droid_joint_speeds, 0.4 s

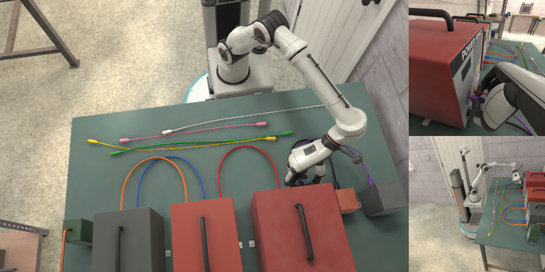R joints -27 28 77 -76 93 118, 741 132 910, 52 -5 -85, -9 -100 0, 1, tips 23 50 154, 26 80 157, 9 64 88, -14 61 80, -31 59 72. Torso joints 310. Base. Camera 963 -173 2021, -40 -1 -92, 13 99 -7

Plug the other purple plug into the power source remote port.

[0.01, 0.06, -0.09, 0.00, 0.01, -0.04, 1.00, 0.001, 0.010, -0.008, 0.003, -0.010, -0.004, 0.000, 0.000, 0.002, 0.000, 0.000, 0.000, 0.000, 0.000, 0.000, 0.000, -0.001, 0.000, 0.000]
